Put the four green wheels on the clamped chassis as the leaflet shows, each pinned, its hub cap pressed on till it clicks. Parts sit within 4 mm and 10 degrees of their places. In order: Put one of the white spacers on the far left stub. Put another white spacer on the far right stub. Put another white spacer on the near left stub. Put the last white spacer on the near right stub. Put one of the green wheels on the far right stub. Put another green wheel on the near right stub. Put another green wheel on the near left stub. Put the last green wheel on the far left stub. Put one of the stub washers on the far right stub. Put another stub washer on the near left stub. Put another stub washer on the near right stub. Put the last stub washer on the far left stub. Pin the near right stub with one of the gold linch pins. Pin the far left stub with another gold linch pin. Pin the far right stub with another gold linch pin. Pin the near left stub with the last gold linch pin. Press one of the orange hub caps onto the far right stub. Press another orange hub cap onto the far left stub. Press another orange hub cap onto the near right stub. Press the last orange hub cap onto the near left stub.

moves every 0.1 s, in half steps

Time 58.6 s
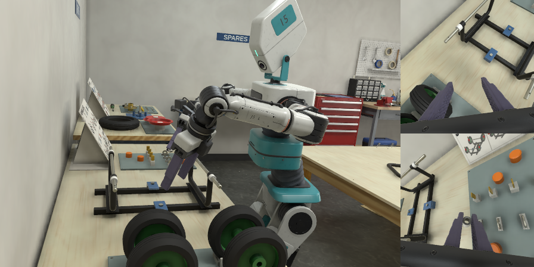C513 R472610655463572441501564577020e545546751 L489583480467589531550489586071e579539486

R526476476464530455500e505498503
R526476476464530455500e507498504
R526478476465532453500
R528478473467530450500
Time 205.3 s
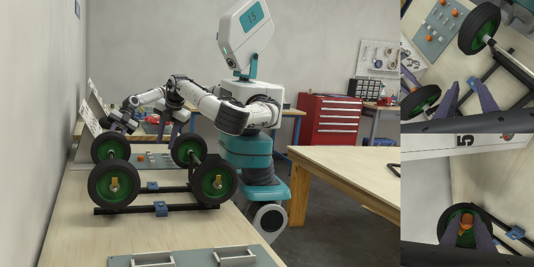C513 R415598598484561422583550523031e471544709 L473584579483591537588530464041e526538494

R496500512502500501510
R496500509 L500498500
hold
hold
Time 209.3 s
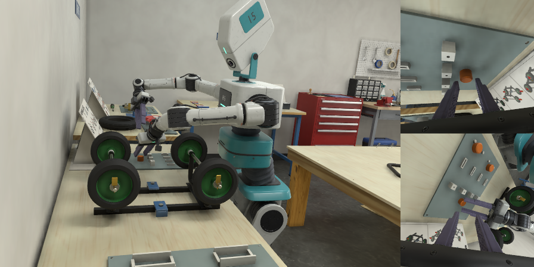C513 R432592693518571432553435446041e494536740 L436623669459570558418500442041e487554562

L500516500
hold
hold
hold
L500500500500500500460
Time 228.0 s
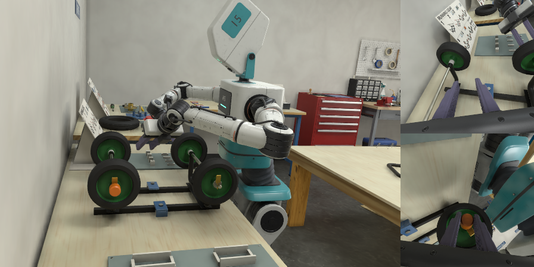C513 R495598620563555445574436520031e481546726 L457581557453561564584507554041e557550484

hold
R497500511 L499500504
hold
hold
R497500511500498500510 L500498500
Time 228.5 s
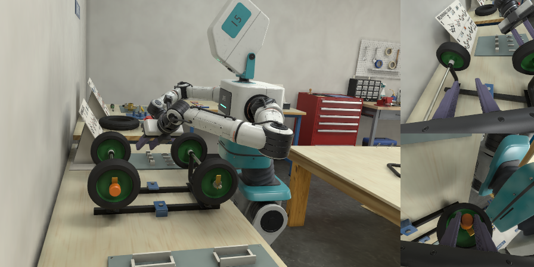C513 R495598620563554444574436520031e481546727 L457581557453561564584507554041e557550484

hold
hold
hold
R495500509500500500500
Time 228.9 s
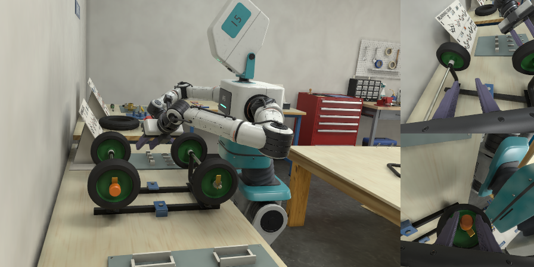C513 R495598621563555445574436521041e481546727 L457581557453561564584507554041e557550485

hold
R498498499 L501502502
R491490510 L501502519501500496500
R479482521 L501502540505500491500
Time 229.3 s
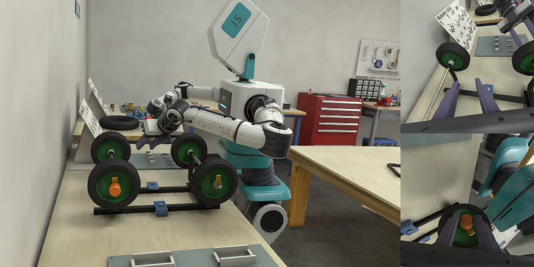C513 R494597623563555444574436521041e482546728 L457581559454561564584506554041e556550485

R469478534501500504500 L502502563507500485500
R462474549502502507500 L502502584508500481500
R455470566502502513500 L504500599512500474500
R448470576504502520500 L506502604514500467500
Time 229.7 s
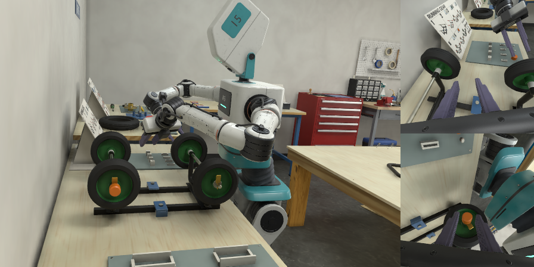C513 R485591633559559444578440519041e487543734 L457582576463563569584490554041e543555488

R444472577507504525500e539468537 L511504603512500460500e407510537
R442472575508504529500e540468535 L514504598511498455500e410504542
R443476571509502534500e537476530 L517506591508496452500e415502548
R444478567510500536500 L517510582505494449500
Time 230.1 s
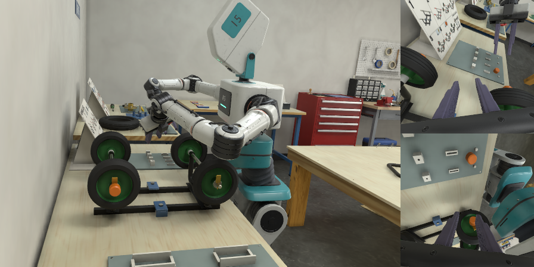C513 R473585650542573446590459514041e496537741 L460583598484566573574459553041e523556497

R443476564509494538500 L517512574501490448500
R441476564509490538500 L519512570497488447500
R438474569509486538500 L519514568495484446500
R435472572511484534500 L520516566491478445500
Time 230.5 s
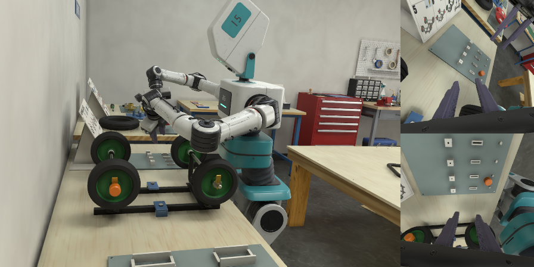C513 R460580665522586453597485518041e501535745 L464586614506569572546434560041e508556509

R436472566508486528500 L521518563487474446500e450482556
R445476557505490518500 L521520563484472447500
R460484542503494511500e499488498 L523522563483468447500
R473490527502496507500 L525524564481466446500
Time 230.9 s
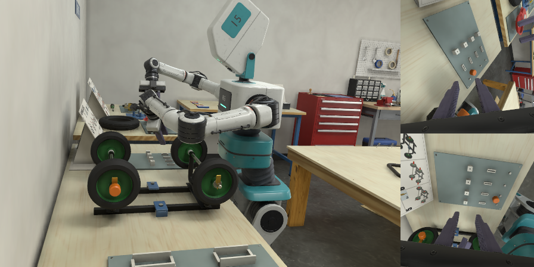C513 R448574677512590458597499526041e501533745 L469590628521572566503432573041e498553522

R488494513503498503500 L525526564478462448500
R497498503 L526528566478460448500
L529532569478458449500
L532538574475458451500
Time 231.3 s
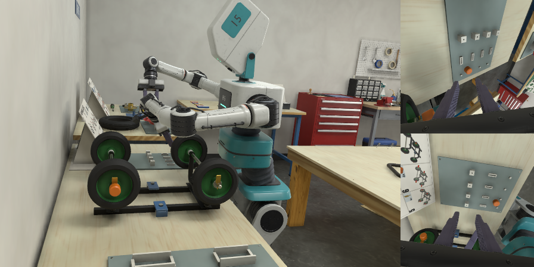C513 R446574679511591460596500527041e501532744 L475597643531573561456454577041e491552536

L535544579476460453500e481504570
L538548582479462458500e486508569
L539552580481466465500e491514566
L538554574485472473500e496522563
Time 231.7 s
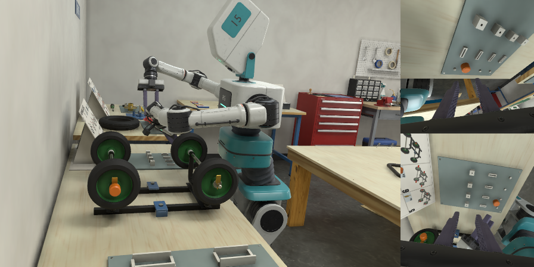C513 R446574679511591460596500527041e501532744 L483606659538572559428483567041e487554552

L534548560489480480500e499522552
L527540543494486486500e501520538
L513534525497492491500
L505526510499496498500
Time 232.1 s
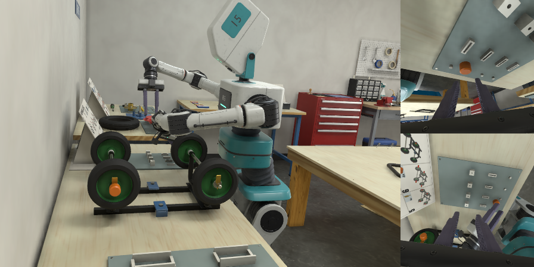C513 R446574679511591460596500527041e501532744 L489617671541571558418500557041e488559562

L501514502500498500500
hold
hold
L500500500
L500502500
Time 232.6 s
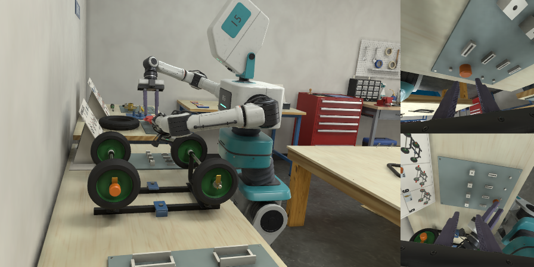C513 R446574679511591460596500527041e501532744 L490619671540570559417500556041e488560562

L500512500
L500524500
L498530499
L498528499
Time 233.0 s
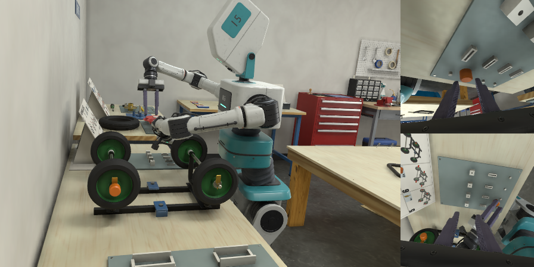C513 R446574679511591460596500527041e501532744 L489623671540570559418500557041e489563562

L501522498
L500514500
L500508500
hold
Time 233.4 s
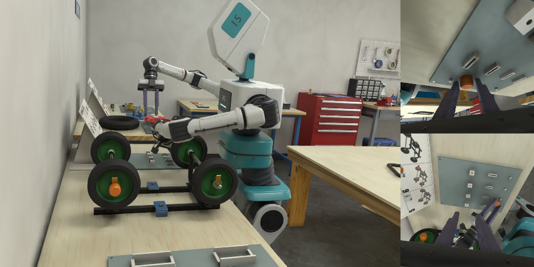C513 R446574679511591460596500527041e501532744 L490627671540570559418500557041e489565563

hold
hold
L498498499500500500460
hold
L500500500
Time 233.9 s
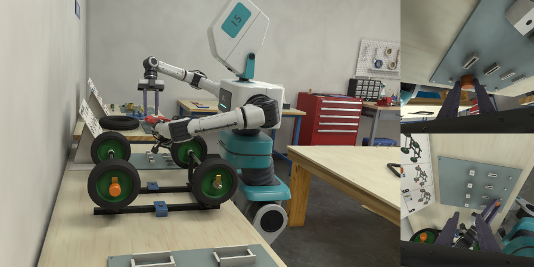C513 R446574679511591460596500527041e501532744 L489627671540570559418500557031e489565563

hold
hold
hold
L500490500
L500474500
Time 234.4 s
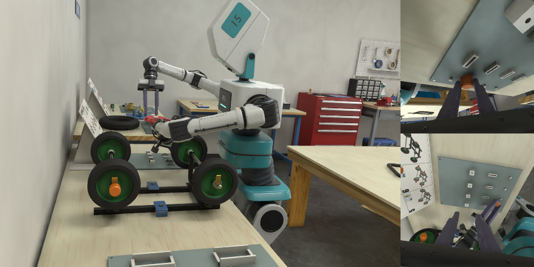C513 R446574679511591460596500527041e501532744 L489625671540570559417500556031e489564563

L501452498
L504432493501502502500e491458483
L508418481503502505500e489442466
L512408468503502505500e493442452
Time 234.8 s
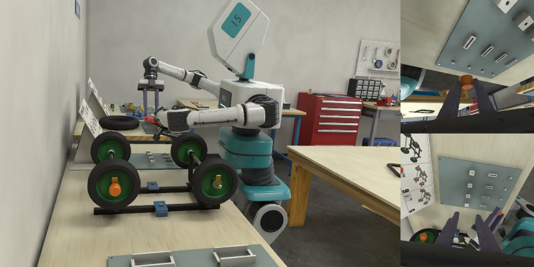C513 R446574679511591460596500527041e501532744 L491609668538571559418497557031e487555558

L516406453505502506500e499448439
L522410442504504507500
L524418432504504507500
L524424426504504507500
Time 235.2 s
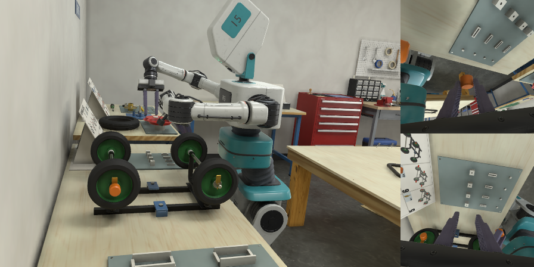C513 R446574679511591459596500527041e501532744 L495590655534571561419489558031e488544542

L524432420504504507500
L524438413503506509500
L525442409505506512500e545476413
L524448407505506512500e553478414
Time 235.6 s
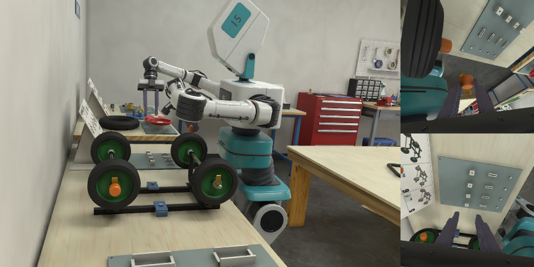C513 R446574679511591459596500527041e501532744 L500578638530572563422481559031e497537523

L522454404504506514500
L523458402506508516500
L522462400507510519500
L520466399506510521500
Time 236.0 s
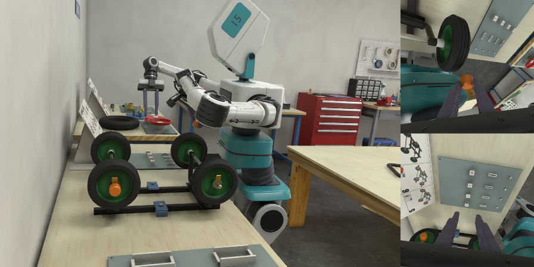C513 R446574679511591459596500527041e501532744 L505567614522572565429466562031e513536503

L518470397505512525500
L519474395504514528500
L519478395503516530500e620506442
L518482393505518533500
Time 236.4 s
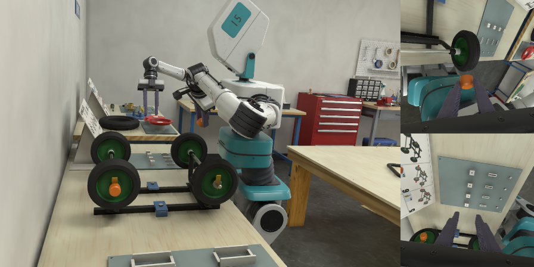C513 R446574679511591459596500527041e501532744 L509561591512574567445449566031e537538489

L516486392504522535500
L516490392503526539500
L516494390502528542500
L516498390499530544500
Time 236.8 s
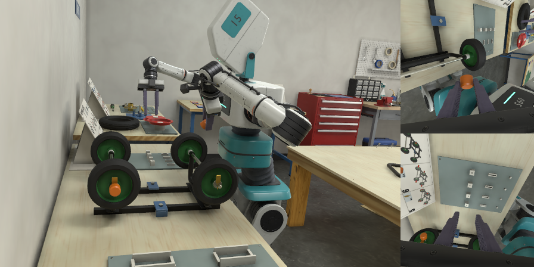C513 R446574679511591459596500527041e501532744 L513559567501573568477434572031e567540484

L516502390499534546500
L514506389496538549500e593502517
L515510388495540551500e580508520
L517514388495542551500
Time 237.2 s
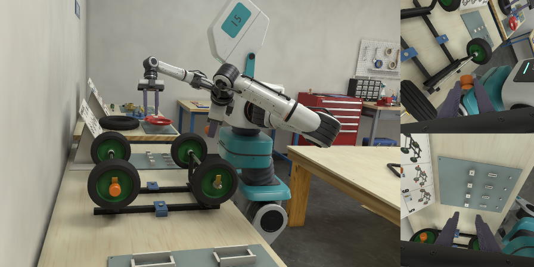C513 R446574679511591460596500527041e501532744 L516560546493573568517434573031e588541488

L516522390494542548500
L516528392492542548500
L515534394492544548500
L517542394490542547500
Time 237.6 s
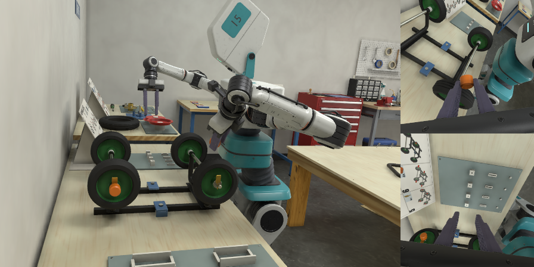C513 R446574679511591460596500527041e501532744 L519566523488572568561451563031e597542492

L518550399491538543500
Re500502500 L520558404490536539500e503514503
L521568410492532535500
L520578420493530531500
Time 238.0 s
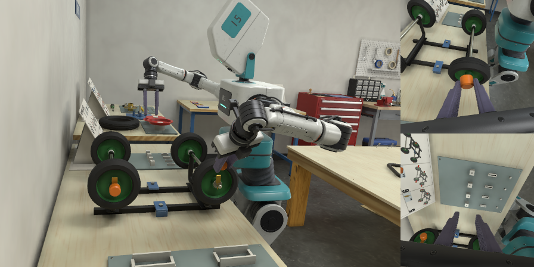C513 R446574679511591460596500527041e501533744 L524578503484571568587477544031e599545492

L521588435492526527500
L520594454491520522500
L518586476493516517500
L510566501496512513500
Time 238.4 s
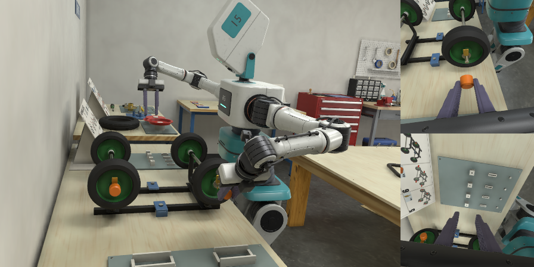C513 R446574679511591460596500527041e501533744 L528598493482571568596496529031e599545492

L502540520497508510500
L495516530
L494504525e512510508
Le507506504
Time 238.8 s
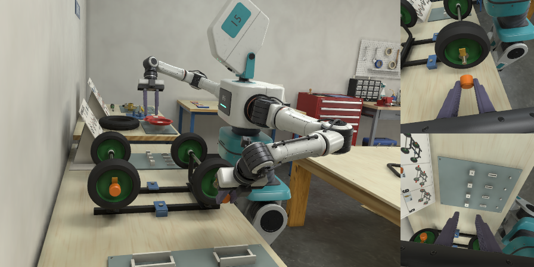C513 R446574679511591460596500527041e501532744 L527602498482571568596500527031e602546494

L499500502500500500500
hold
hold
L496492513
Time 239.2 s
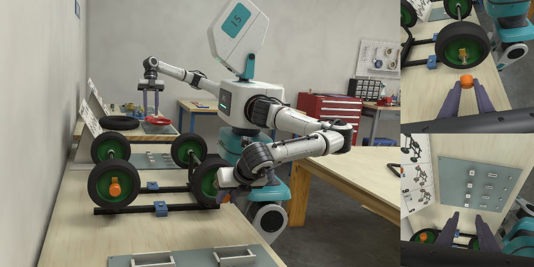C513 R446574679511591460596500527041e500533744 L527602498482571568596500527031e602546494

L494484525
L493482531
L490486533
L492492527
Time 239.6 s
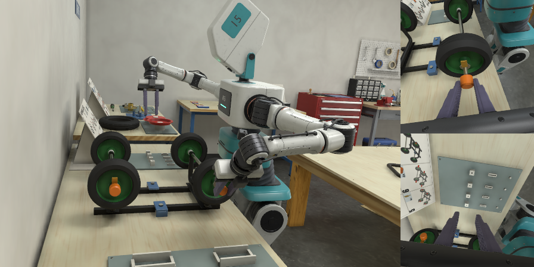C513 R446574679511591460596500527041e500533744 L525598505482571568596499526031e604546495

L493496523
L494498521
L494500519
L496500520
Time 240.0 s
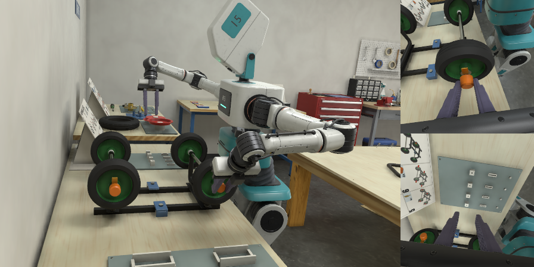C513 R446574679511591460596500527041e500533744 L524598509482572567596500527031e604546495

L496500520
L494500527
L492500533
L492500533
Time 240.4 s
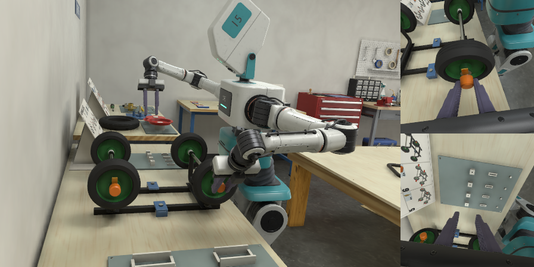C513 R446573678511591460596500527041e500533744 L524598510481573566596500527031e605546496

hold
R498504508 L492500527
L494500519
R499502504 L497500511
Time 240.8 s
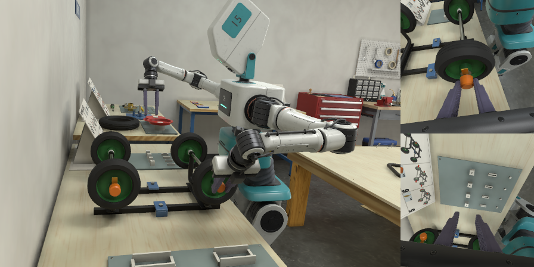C513 R446574679511591460596500527041e501533744 L524598510482572566596499527031e605546496

L499500504
L501500498
L502500494e498508499
hold
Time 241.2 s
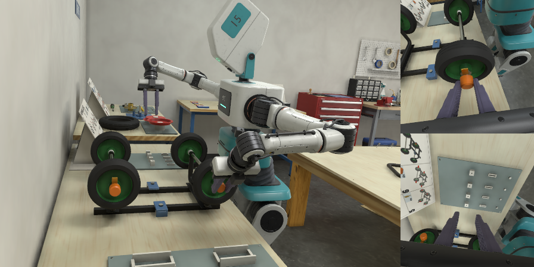C513 R446574680511591460596500527041e501533744 L524598510482571568596499527031e605547496

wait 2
L502500492500500500510
hold
L502500492
hold
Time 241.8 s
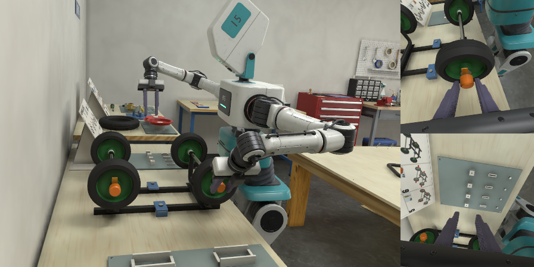C513 R446574679511591460596500527041e501533744 L524598509481571568596499527041e605547496

hold
hold
L501498498
L503488489
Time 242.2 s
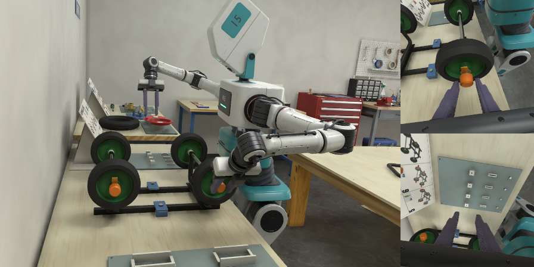C513 R446574679511591460596500527041e501533744 L525598508482571568596499527041e605547496

L504474478
L500456471500496500500
L495438467499490498500
L488424465496480493500
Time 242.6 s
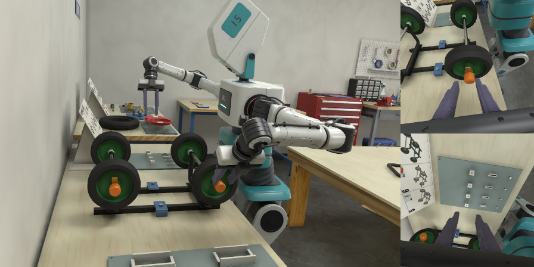C513 R446574679511591460596500527041e501533744 L524586501479572566595498532041e603546495

L481416467495476490500
L483420474499496498500
L487430481505518506500
L489446486506522508500
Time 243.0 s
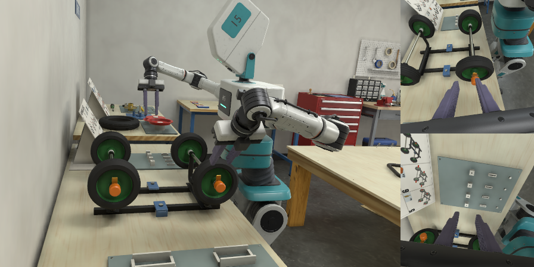C513 R446574679511591460596500527041e501533744 L521570496479572566595498531041e596544491

L493462489505516506500
L497482495501508502500
hold
hold
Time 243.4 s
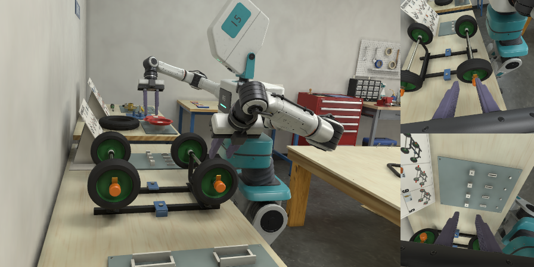C513 R446574679511591460596500527041e501533744 L520566495482571568596500526041e591543489

L500500500
hold
hold
hold
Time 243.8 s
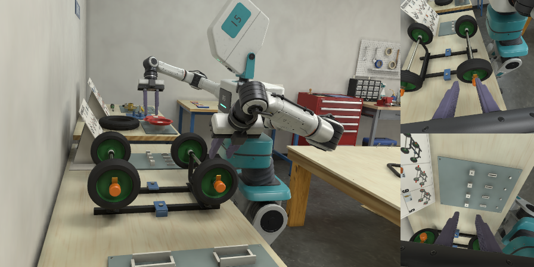C513 R446574679511591460596500527041e501533744 L520566495482571568596500526041e591543489

hold
